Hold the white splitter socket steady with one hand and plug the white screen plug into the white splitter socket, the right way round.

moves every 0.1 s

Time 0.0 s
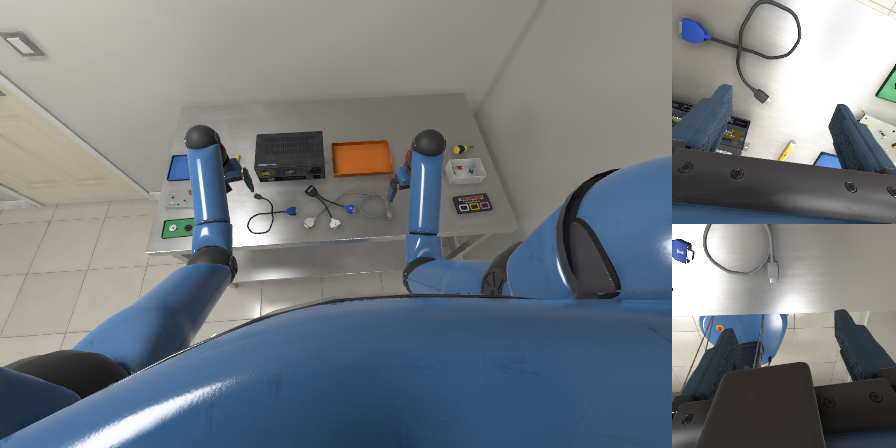C565 R553680359500600500598500522094e547646283 L415680364500600500402500478094e430633286

hold
R500502500 L500502500
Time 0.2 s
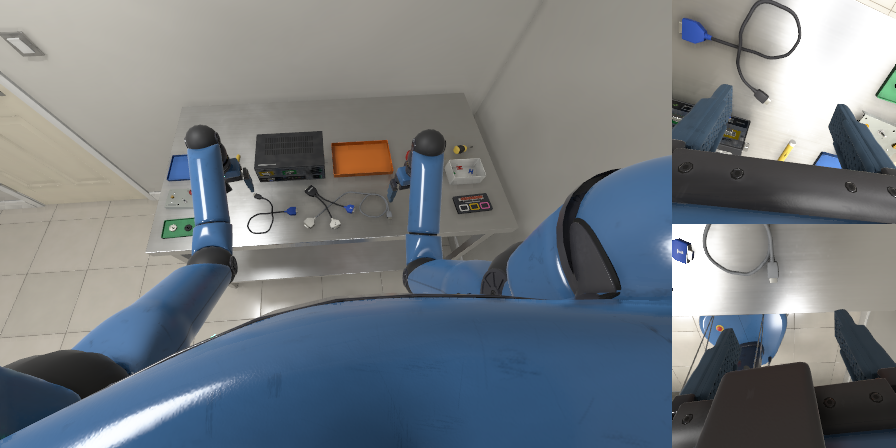C565 R553680359500600500598500522094e547646283 L415680364500600500402500478094e430633286

R500507500e500508500 L500507500e500508500
R500514500e500516500 L500514500e500516500
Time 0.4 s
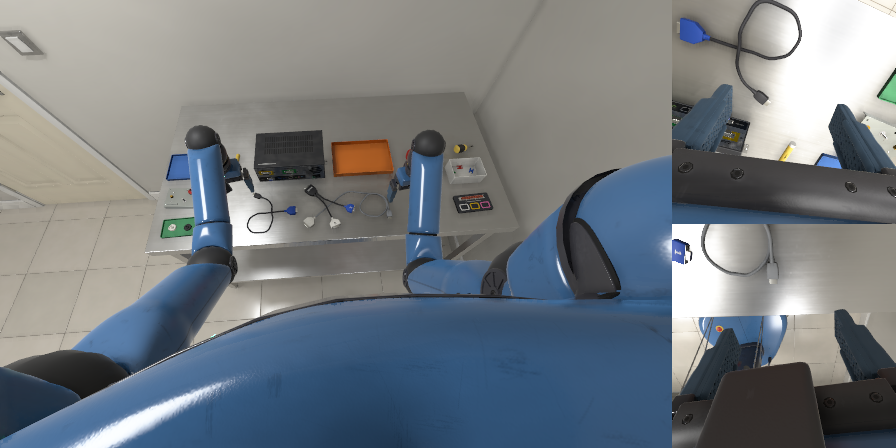C565 R553680359500600500598500522094e547645283 L415680364500600500402500478094e430632286

R500520500e500521500 L500521500e500521500
R500525500e500521499 L500525500e500522499
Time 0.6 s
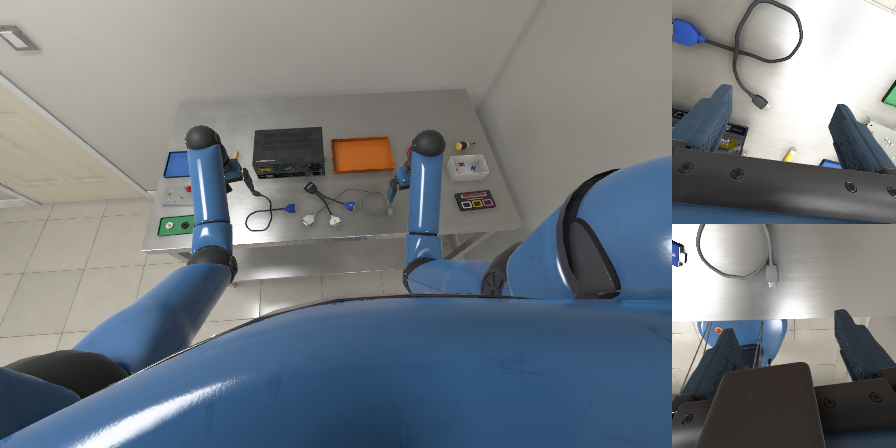C565 R553680359500600500598500522094e547645283 L415680364500600500402500478094e430632286

R500525500e500521498 L500525500e500521499
R500521500e500520499 L500521500e500520500
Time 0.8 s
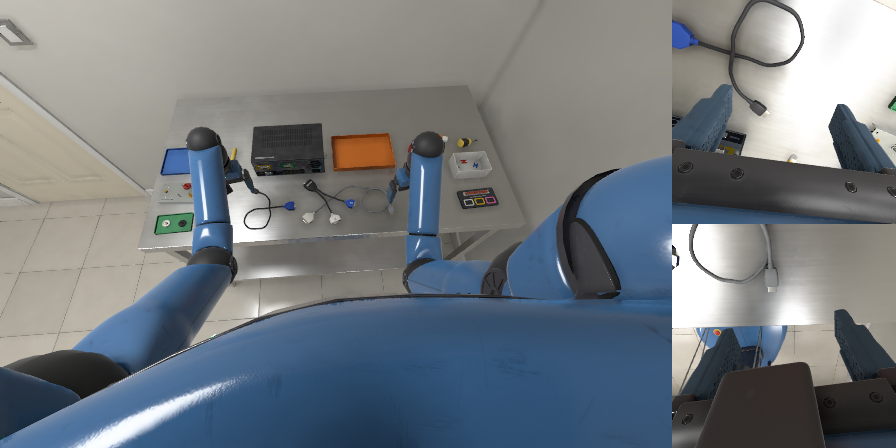C565 R553681359500600500598500522094e547645282 L415681363500600500402500478094e430632286

R500519500e500520500 L500519499e500520500
R500520499e500520500 L500520499e500521500
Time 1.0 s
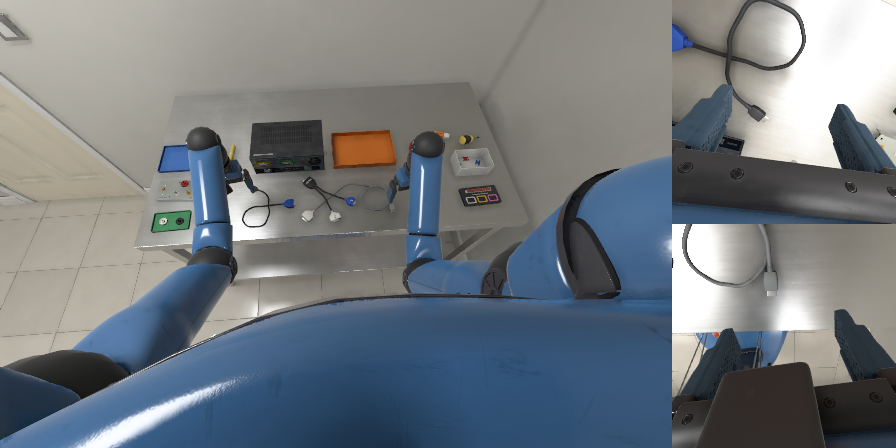C565 R553681359500600500598500522094e547645283 L415681363500600500402500478094e430632286

R500519499e500521500 L500520500e500521500
R500520500e500521500 L500520500e500521500
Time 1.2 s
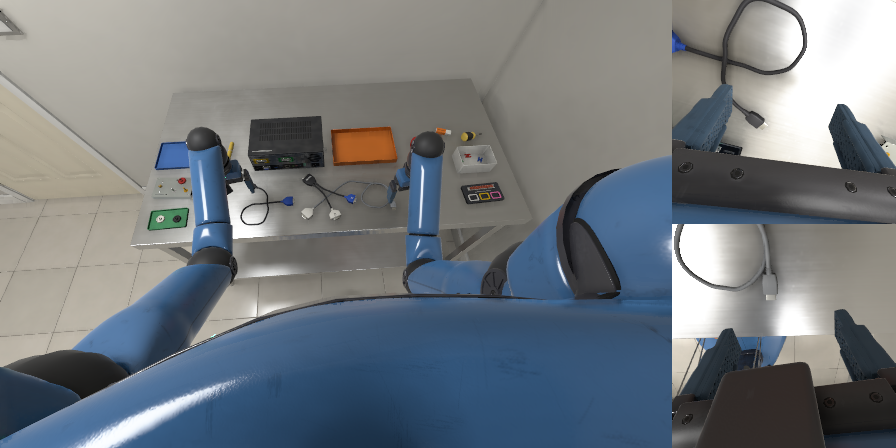C565 R553681359500600500598500522094e547645282 L415681364500600500402500478094e430632286

R500520501e500520500 L500519500e500521500
R500519500e500520500 L500519500e500520500
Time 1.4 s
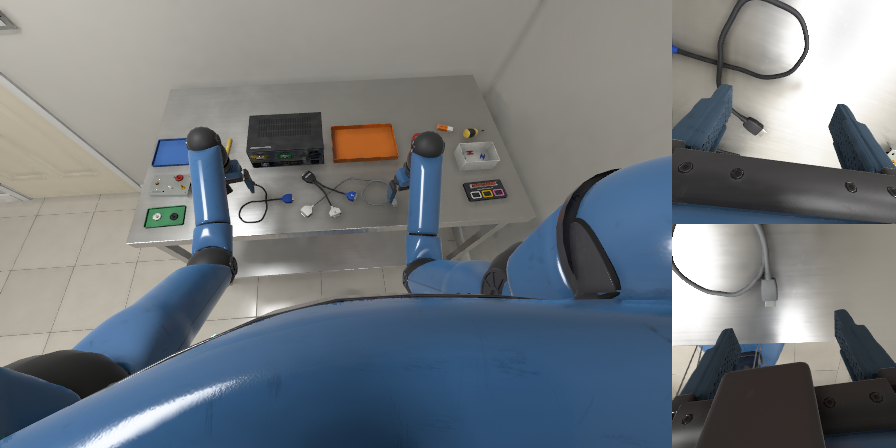C565 R553681359500600500598500522094e547645282 L415681363500600500402500478094e430632286

R500515500e500520501 L500516500e500520500
R500509499e500515502 L500509499e500515501
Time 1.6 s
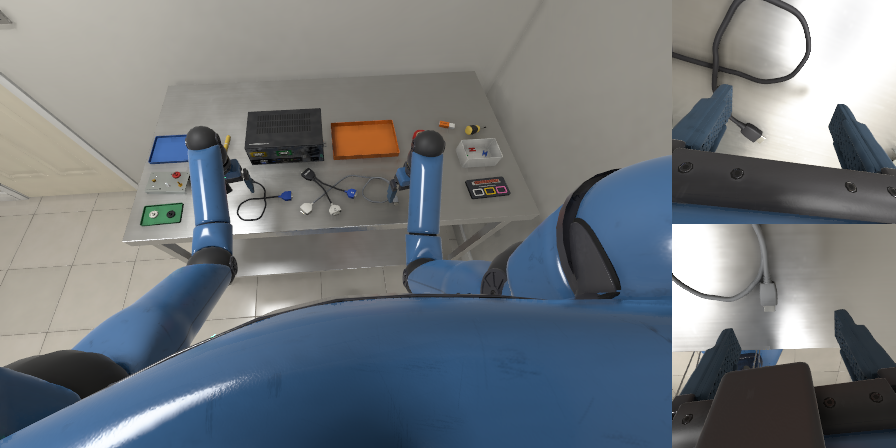C565 R553680359500600500598500522094e547646283 L415681363500600500402500478094e430633286

hold
R500500500 L500500500
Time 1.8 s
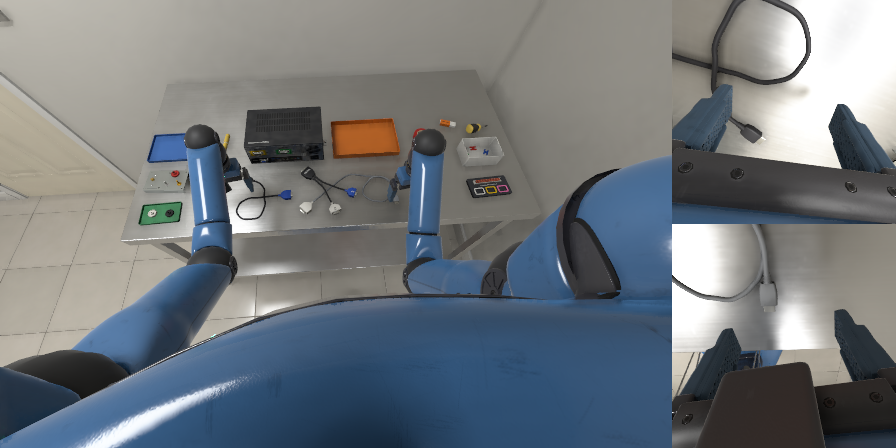C565 R553679358500600500598500522094e547646283 L415679363500600500402500478094e430633286

hold
hold
hold
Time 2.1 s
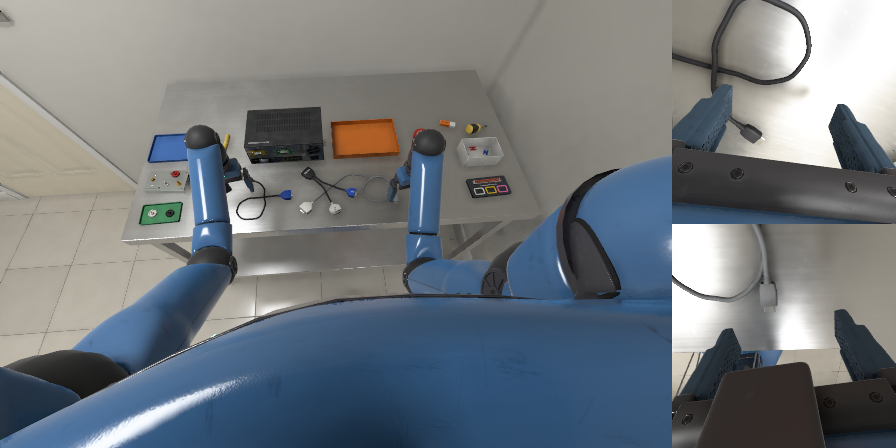C565 R553679359500600500598500522094e547646283 L415680364500600500402500478094e430633286

R500501500500487500500 L500500500500514500500
R500500500500471500500 L500500500500529500500
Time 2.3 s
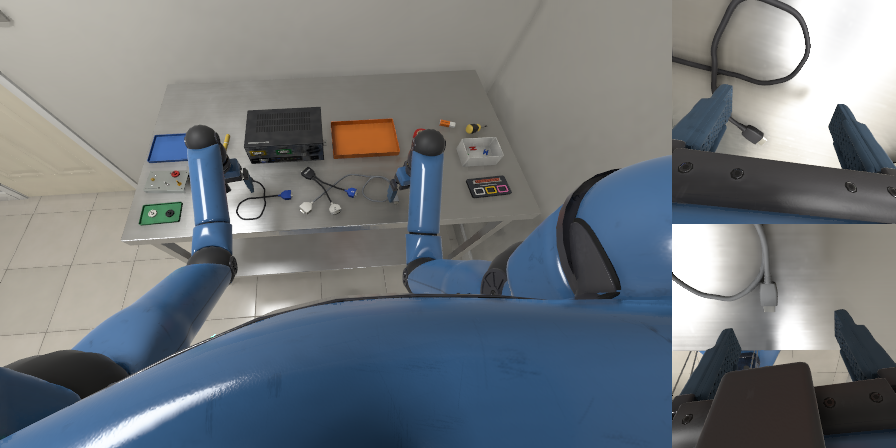C565 R553680359500600500596500530094e547646283 L415680364500600500401500486094e430633286

R500500499500459500500 L500499500500540500500
R500500499500452500500 L501499500500548500500
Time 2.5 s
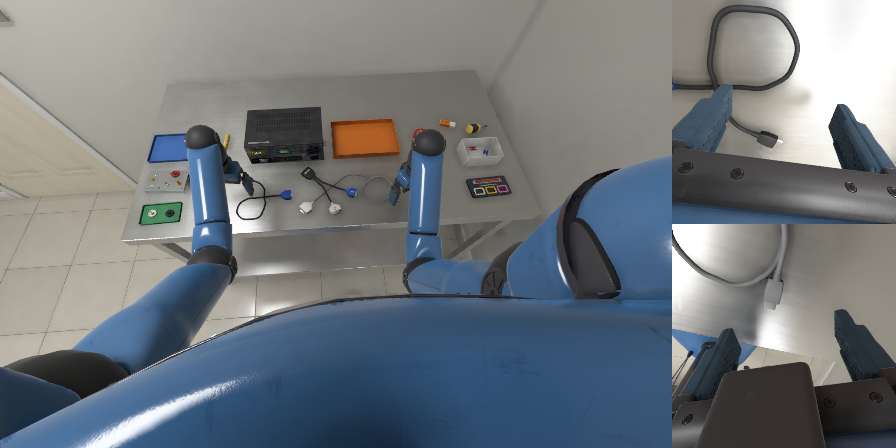C565 R553680359500600500582500557094e547646283 L415680364500600500401500516094e430633286

R500500500500449500500 L501500499500552500500
R500500500500447500500 L500500499500553500500
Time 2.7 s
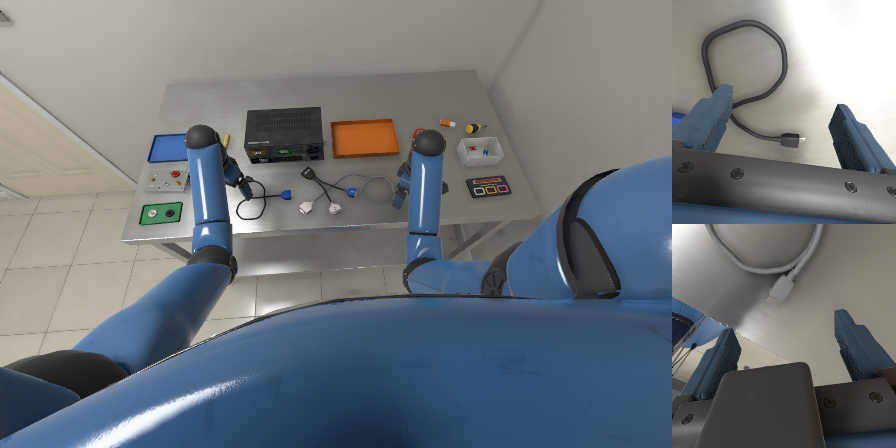C565 R553680359500600500555500584094e547646283 L415680364500600500415500553094e430633286

R500500500500447500500 L500500500500553500500
R498500500500450500460 L501500500500550500460
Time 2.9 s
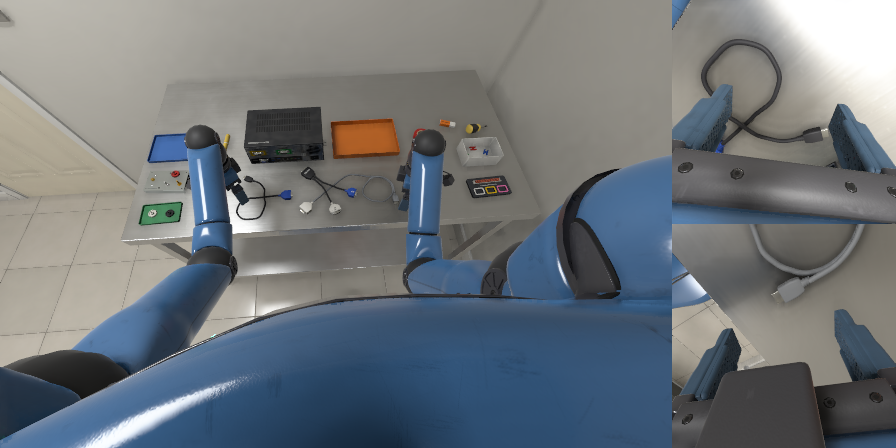C565 R553680359500600500527500596094e547646283 L415680363500600500434500575094e430633286

R486500500501466501500 L505500500501536499500
R472500500501483502500 L510500499502521497500
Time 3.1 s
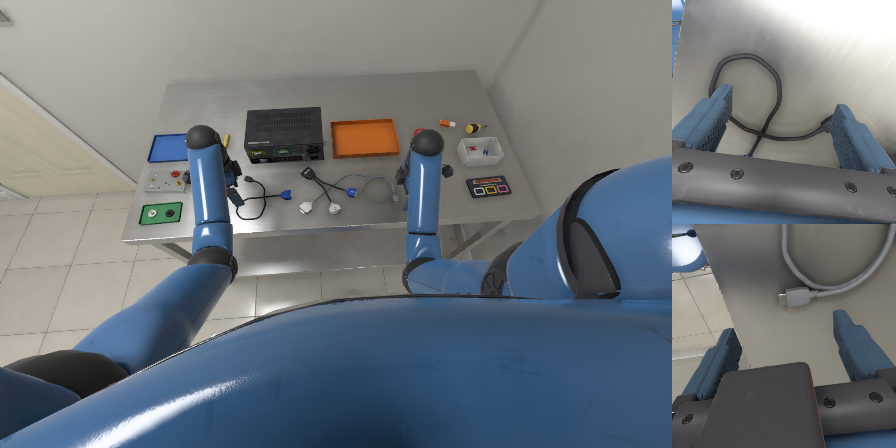C565 R550680359499600500489500599085e546646283 L416680363501600500469500595093e430633286

R463501500501490502500 L514501498502515496500
R458501500501490503500 L516501497502516496500
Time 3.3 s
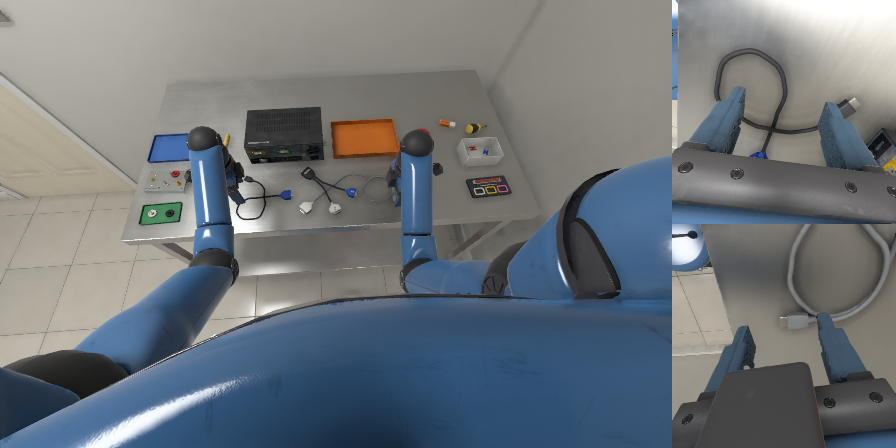C565 R544680359498600501483499599063e545646282 L418680363503600501477499597072e431634285

R456502499500490504500 L516500498502517495500
R457502500500490504500 L517500498502517495500
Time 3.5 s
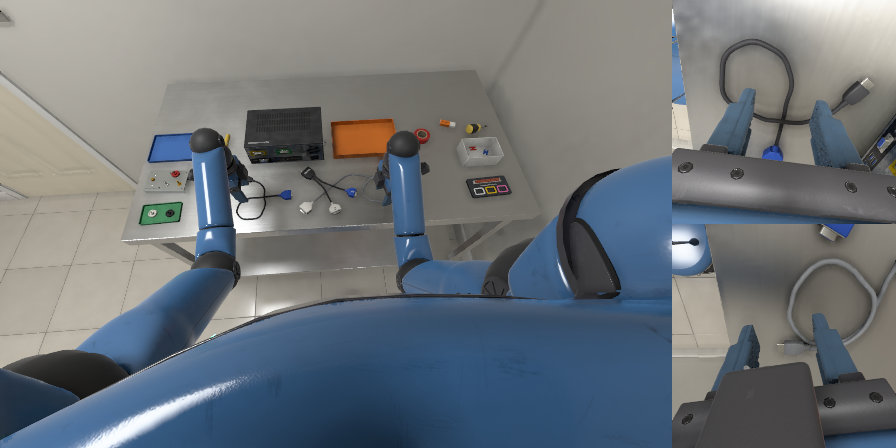C565 R533680359495600501473498596054e543646283 L422680363508600502493498600054e432635284

R457501500500490504500 L517501498502516495500
R457501499499489504500 L517501498501516495500
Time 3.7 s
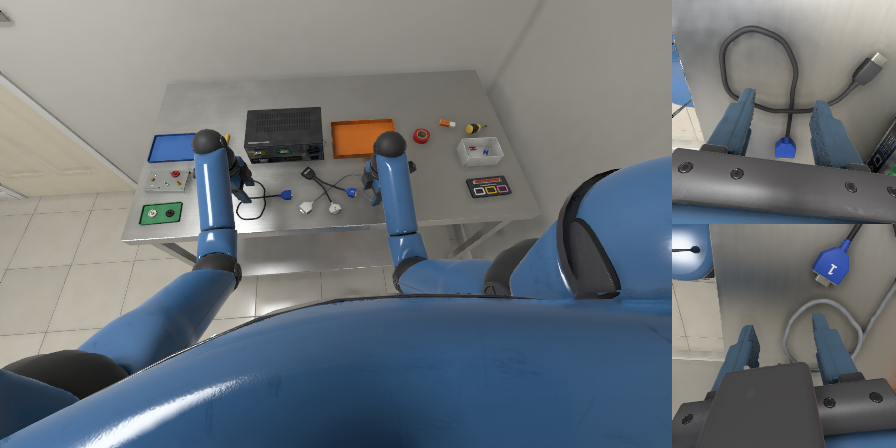C565 R523681359492600500466497594054e541646284 L426680362512599503506497600054e432635283

R457501498498489503500 L516500498500517495500
R457501498498490503500 L516500497500517495500
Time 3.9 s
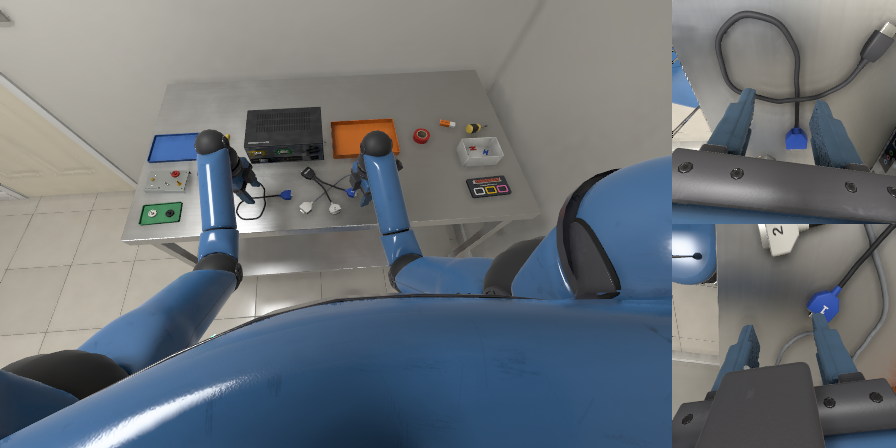C565 R516681359491600499460497592054e538645286 L429680362515599501515496599054e433635283

R457501499497490503500 L517500497500517495500
R458501499497489503500 L517501496500516495500
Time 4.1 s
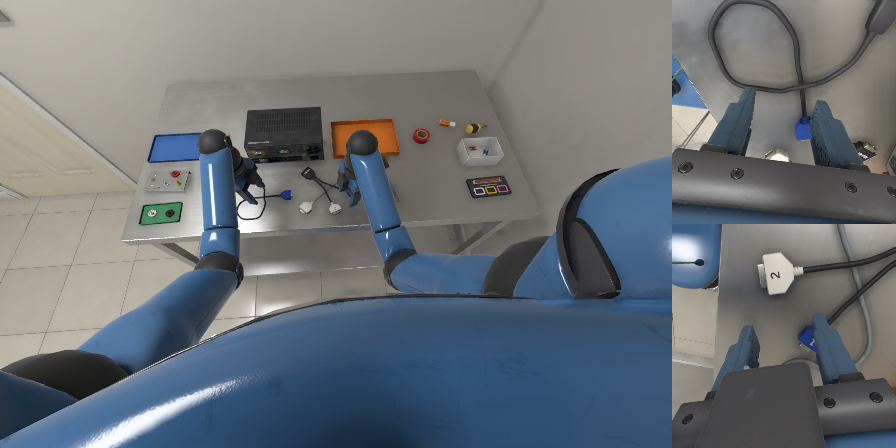C565 R504681359489599495451499587054e535644288 L433680361519598499531495595054e433635284

R458501499498489503500 L516500497500516495500
R457501498498490503500 L516500497499517495500
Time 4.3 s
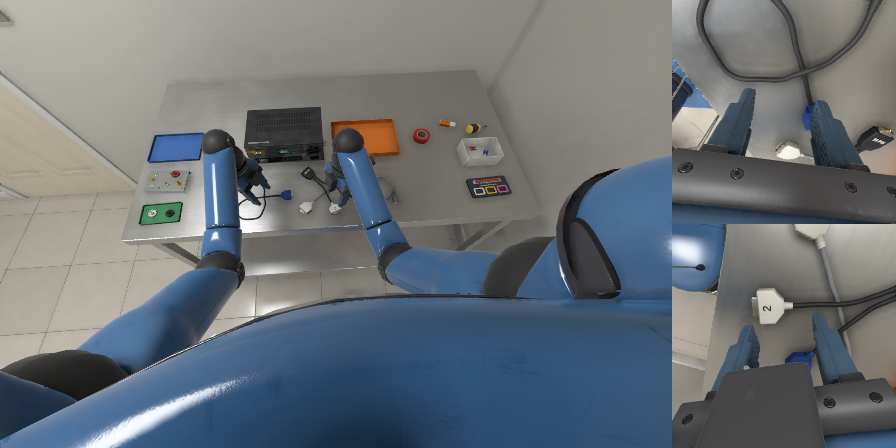C565 R495682358487599492444499583054e532642291 L437681360522597496542494590054e434635284

R457500498498490503500 L516500497499517495500
R459501499498490503500 L515500496499516496500
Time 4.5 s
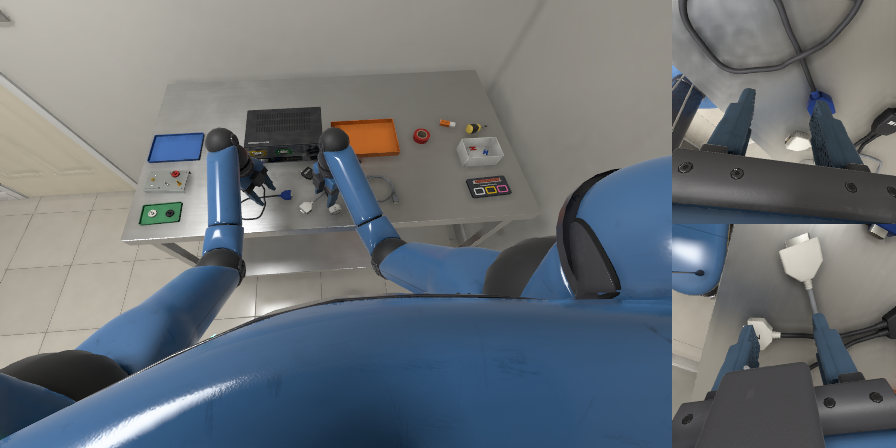C565 R485682358486598489438500578054e528640294 L441681360525596492554493584054e434634285

R466501499498491502500 L513499497499513497500
R475500498498494501500 L510500498499510497500
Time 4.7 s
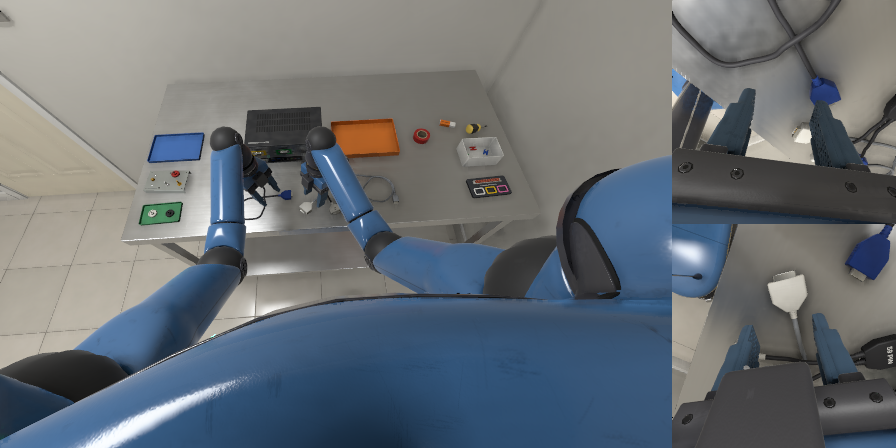C565 R477682358486598487432500574054e524638297 L444681359526596489562492578054e435633286

R487499499499497501500 L505500499499505498500
hold
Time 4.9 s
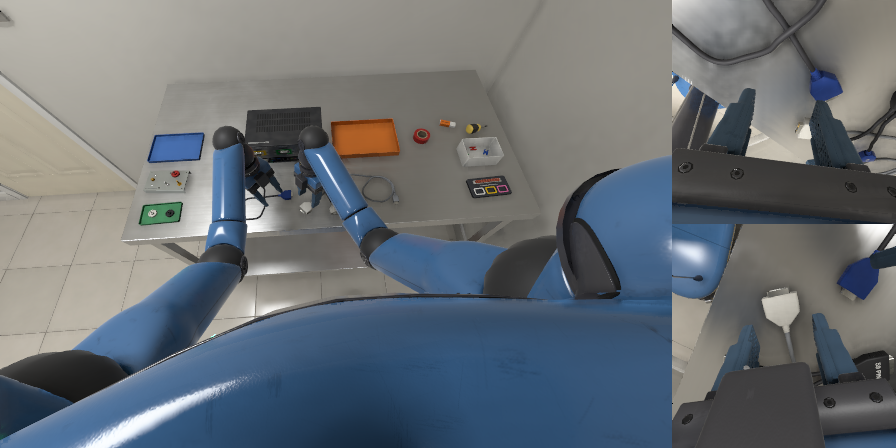C565 R474682358486598485431501572054e522637298 L445681359527595487565492575054e436633287

R500500500 L500499499500500500500
hold
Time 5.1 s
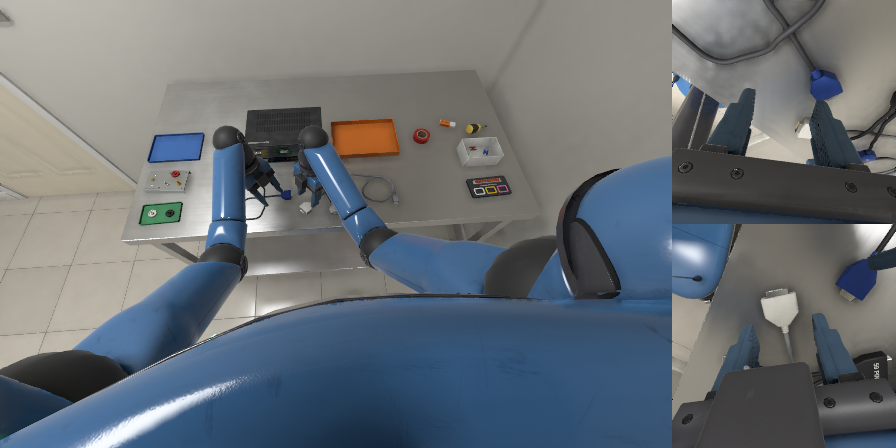C565 R474682358485598485430500572054e522637298 L445681359528595486566492575054e436633287

R500501499
R500506498
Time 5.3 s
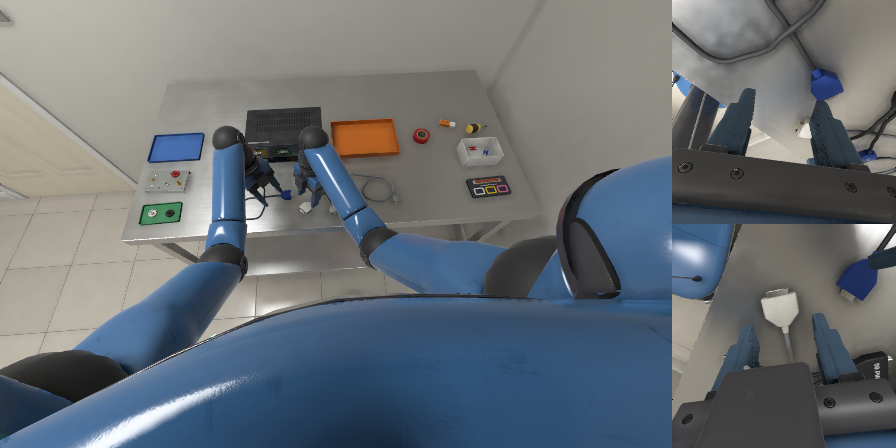C565 R474683358485598485430500572054e522637298 L445681358527595486566492575054e435633287

R499513497500499500500
R500519497
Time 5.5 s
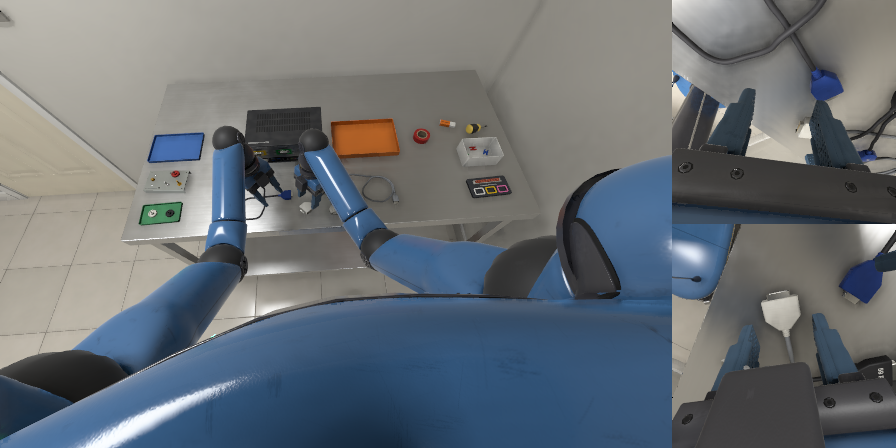C565 R473685357485598485430500571054e522638297 L445681358527595486566492575054e436633287

R500521498500499500500
R500516499
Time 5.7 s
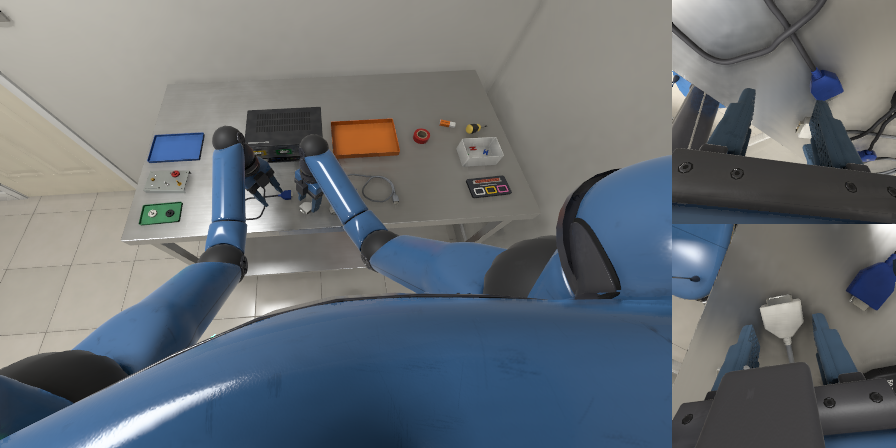C565 R474689357485598485430500571054e523638297 L445681358527595486565492575054e436633287

R500508500500500500460
R500503500501500500460
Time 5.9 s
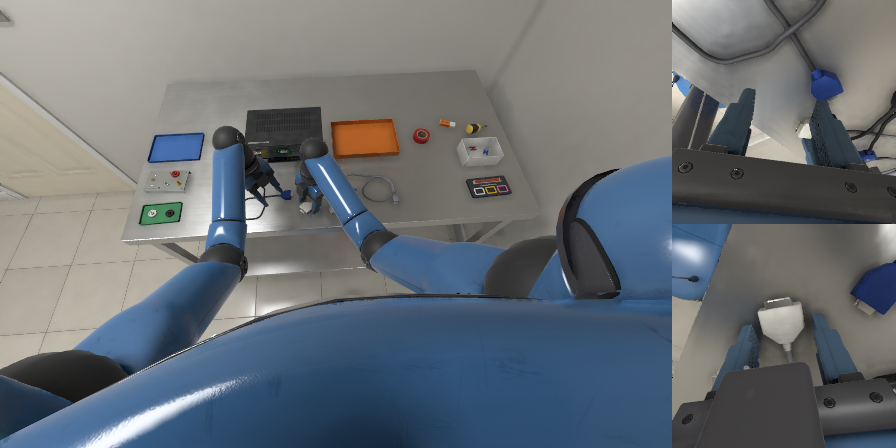C565 R473692357486598485429500571054e522638297 L445681358527595486565492575054e436633287

R500501500501500500460
R500500500500500500460
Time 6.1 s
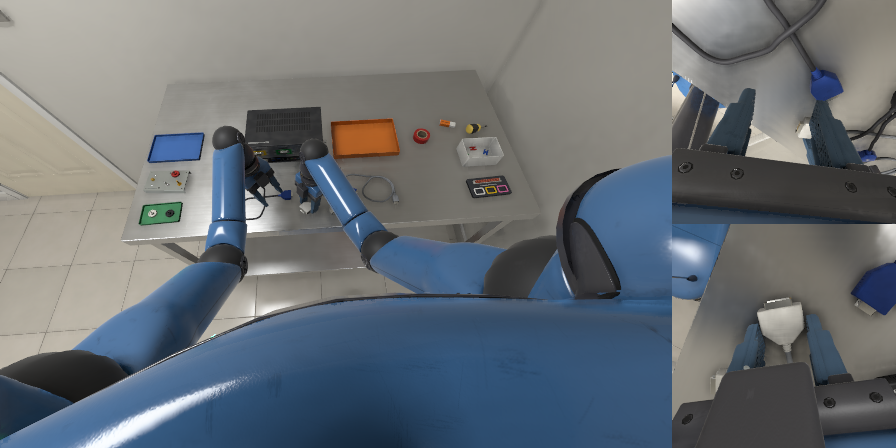C565 R473693357486598486429500571039e523638296 L445681358527595486565492575054e436633287

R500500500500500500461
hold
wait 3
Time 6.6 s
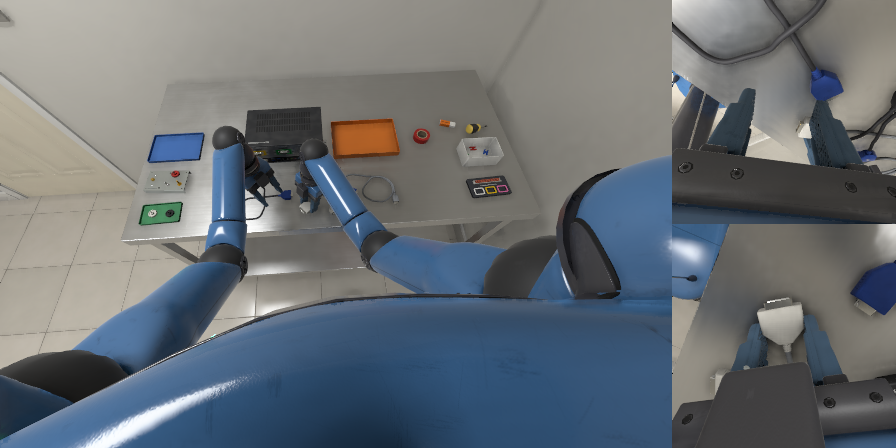C565 R473693357486598486429500571038e522638296 L445681358527595486565492575054e436633287

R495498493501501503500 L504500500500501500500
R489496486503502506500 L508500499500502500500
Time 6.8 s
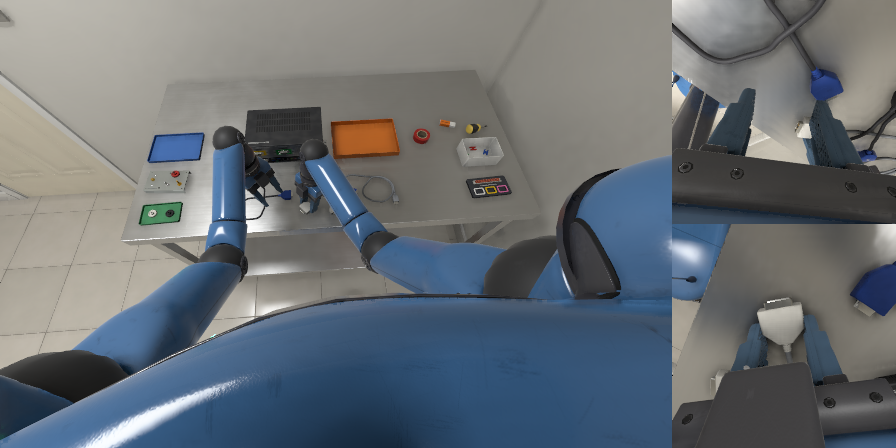C565 R473692356484598486430498571038e523639295 L445681358527595486566492575054e436633287

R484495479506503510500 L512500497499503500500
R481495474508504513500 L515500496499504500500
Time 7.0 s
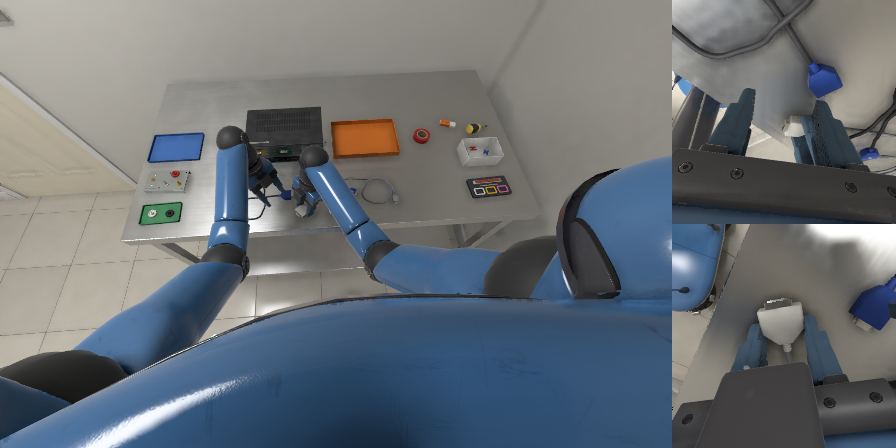C565 R469691351477597491432491572039e525642289 L448681358527595485568492573054e437633287

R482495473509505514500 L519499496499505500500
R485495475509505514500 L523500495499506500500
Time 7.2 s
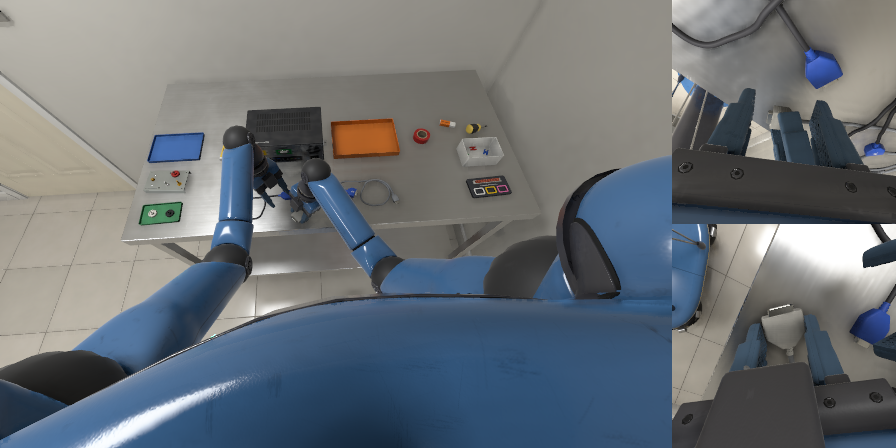C565 R465690346467594499436478574040e529645281 L452681357526595483570493571054e439633287

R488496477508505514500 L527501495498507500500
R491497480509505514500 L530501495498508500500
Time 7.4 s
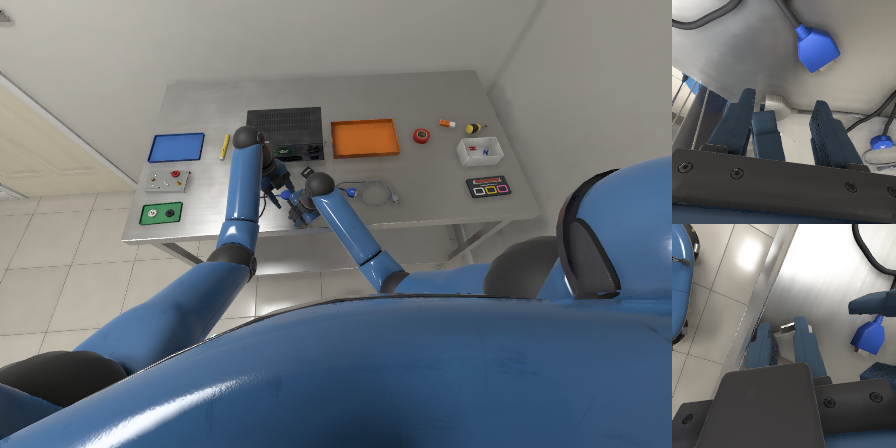C565 R462689341458590507442467574015e534648273 L458681356525595481574494567054e441633288

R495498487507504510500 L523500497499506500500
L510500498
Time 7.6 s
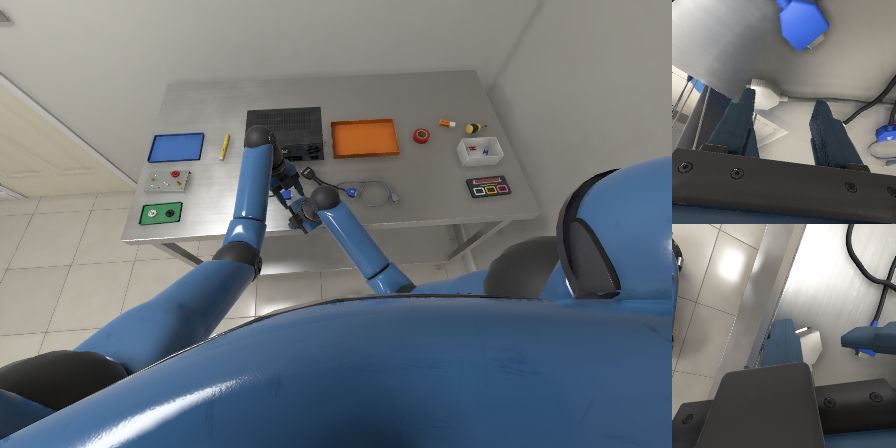C565 R461689338452587512446459574000e538649267 L462681355524595479577495564054e444632288

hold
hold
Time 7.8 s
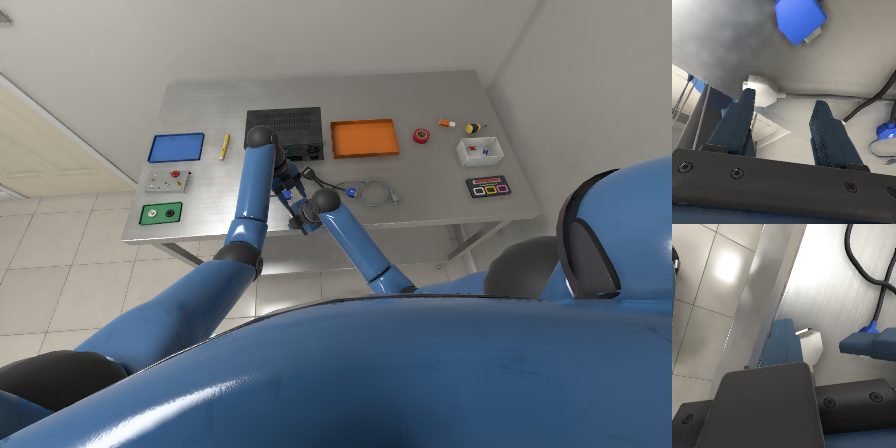C565 R461689337450586514448458574000e538649267 L463681355524595478577495563054e444632288

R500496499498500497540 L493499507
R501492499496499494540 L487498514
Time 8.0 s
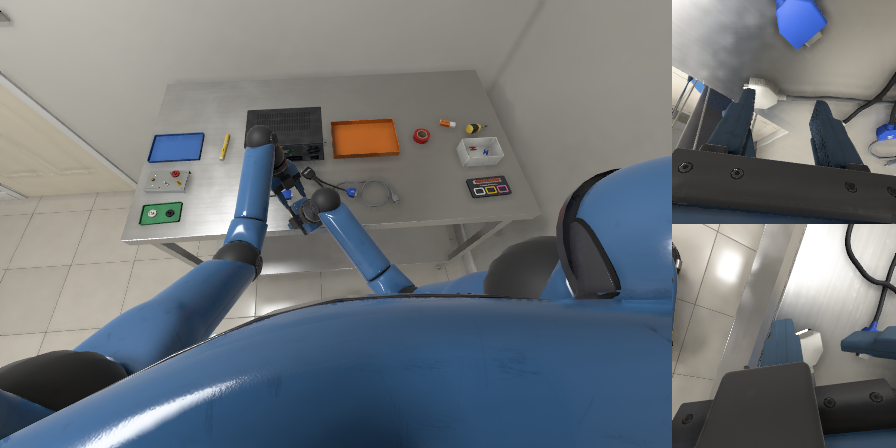C565 R461688337452587513447459574000e538649267 L463681356524595478577495563054e444631289

R503490503493499492540 L481497520
R504490509491499490540 L478498524
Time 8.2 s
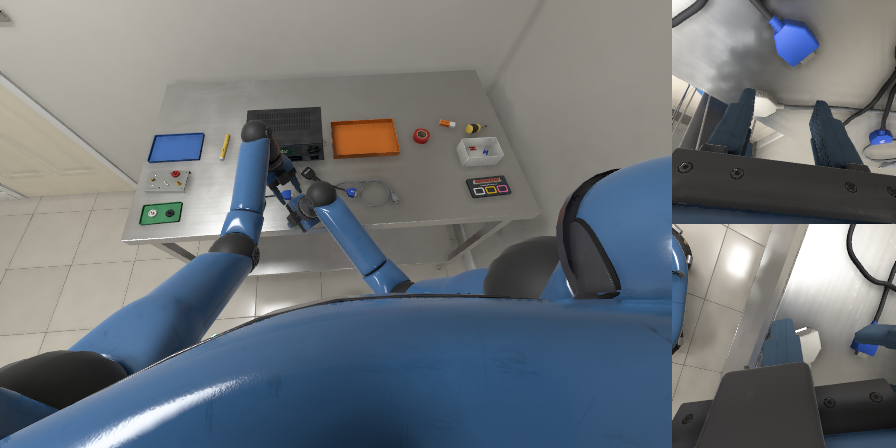C565 R461686338457590508444466576000e535648271 L459681361524595478577495563054e442628294

R504493513491498488540 L479498523
R504498515491498488540 L484498517
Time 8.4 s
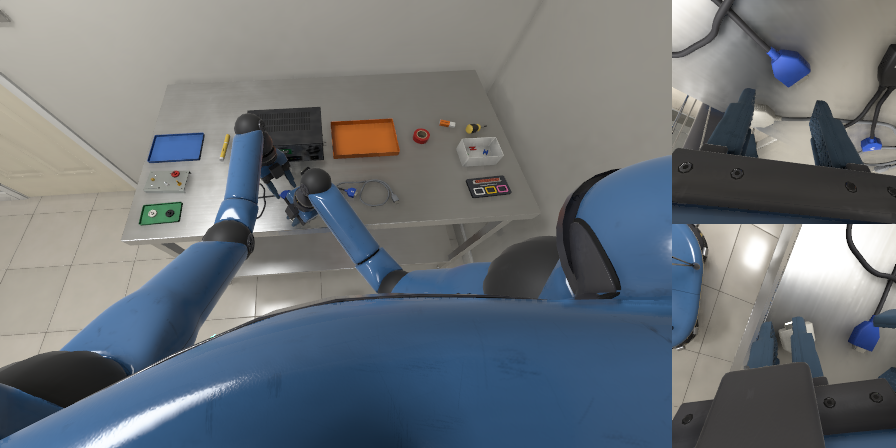C565 R462684340465593501441476577025e530646277 L454680366524594478577495563054e440623298

R505500516491498488529 L491498509
R505499515492498488500
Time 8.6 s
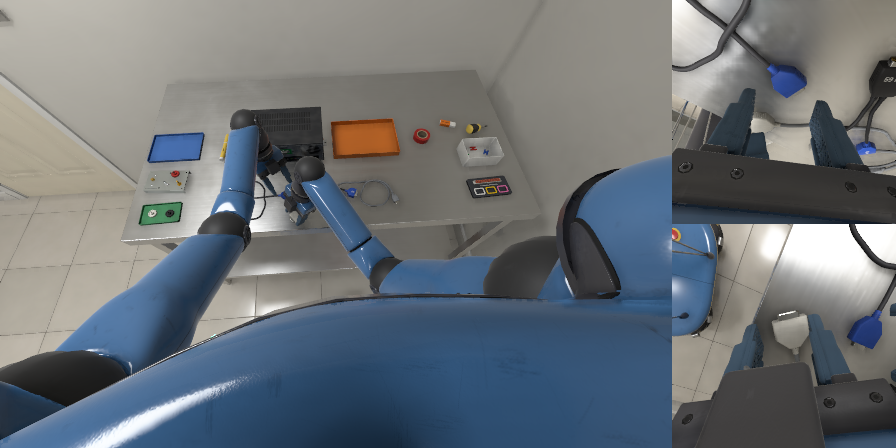C565 R463685344473596494438487577053e526644284 L452680368525594478577495563054e439621300

R504499512494498490500
R503499509496498493500
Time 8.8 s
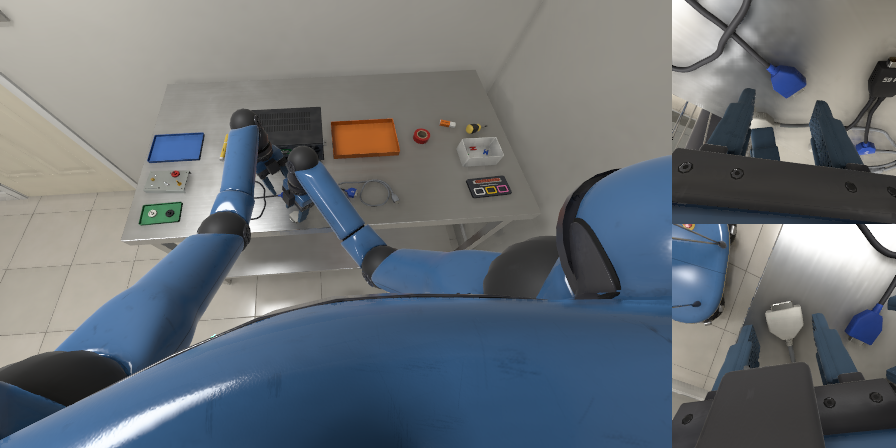C565 R464684347481597489436496577054e522641290 L452680368524595478577495563054e439621301

R502499505498499496500
hold
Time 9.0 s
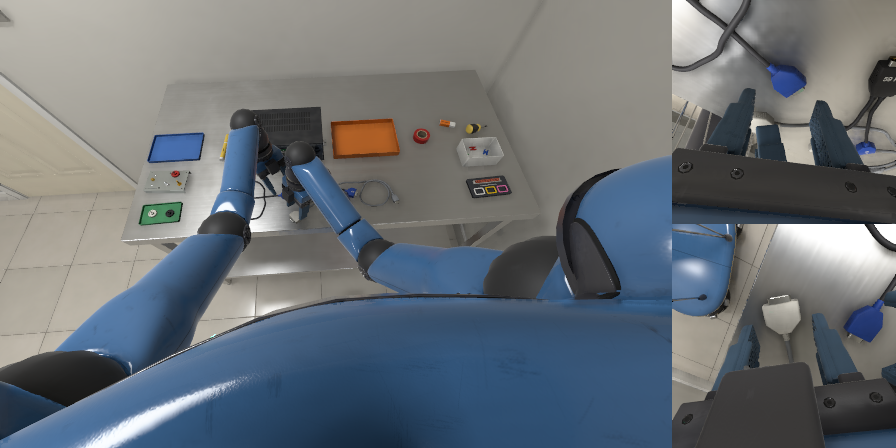C565 R465684348484598487435500576054e520639292 L452680368524595478577495563054e439621301

R500500500
hold
R500501500
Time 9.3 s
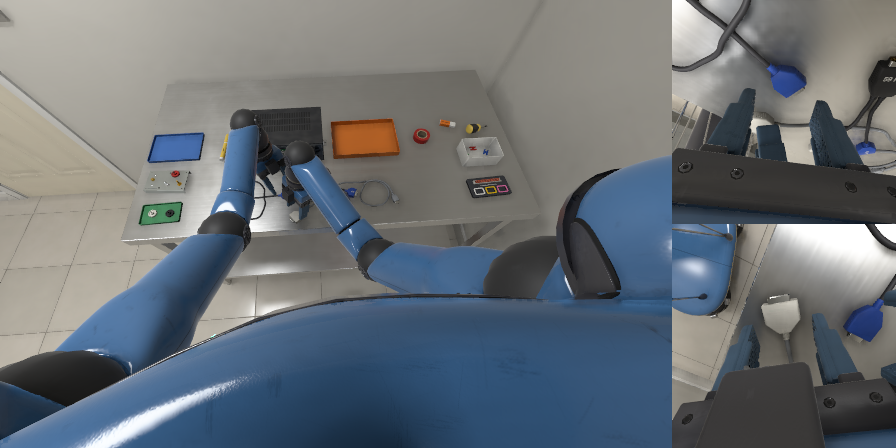C565 R465684348484598487435500576054e520639292 L452680368524595478577495563054e439621301

R501505499
R501510499
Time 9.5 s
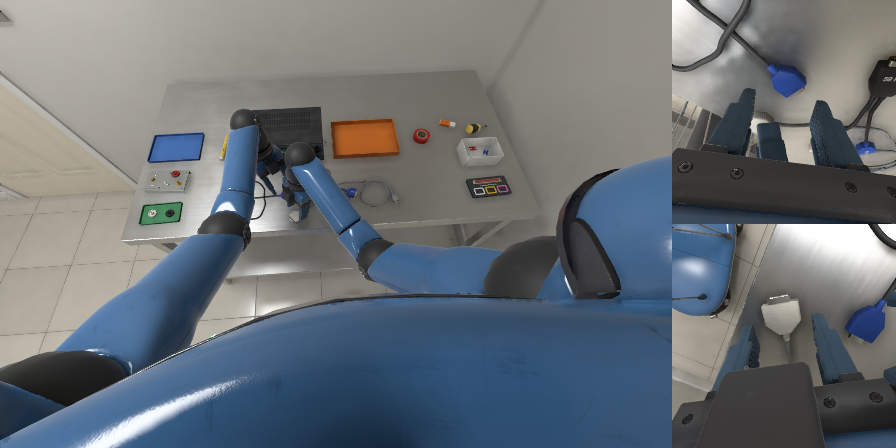C565 R465686348484598487435500576054e521640292 L452680368524595478577495563054e439621301

R501515499
R501516500
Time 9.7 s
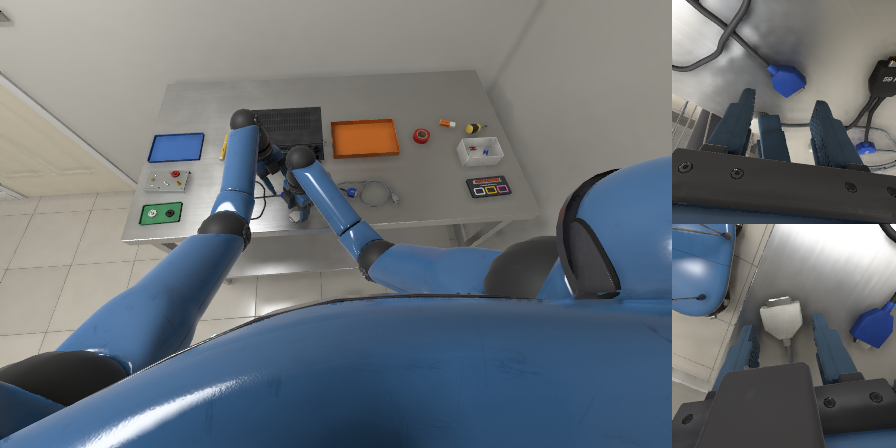C565 R465690348484598487435500576054e521640291 L452680368524595478577495563054e439621301

R501512499
R500506500500500500460
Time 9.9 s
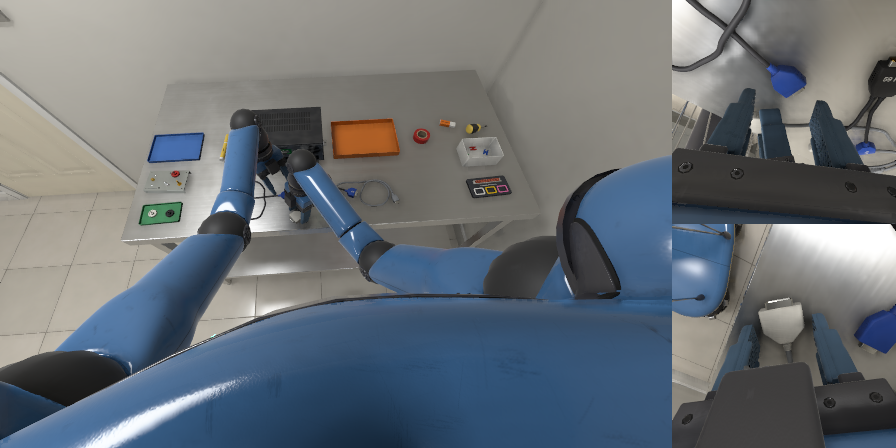C565 R465691348484598487435500576054e521640291 L452680368524595478577495563054e439621301

R499503500500500500460
R499501500500500500460
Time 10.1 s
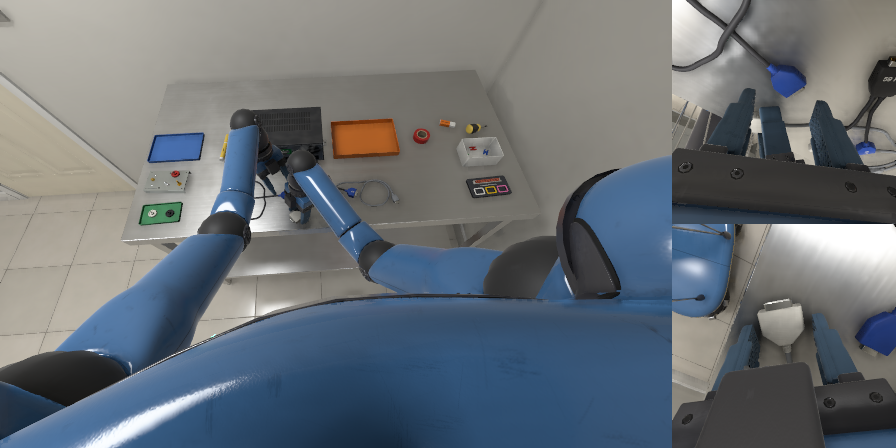C565 R465692348484598486435500576047e521640291 L452680368524595478577495563054e439621301

hold
R500500500500500500460
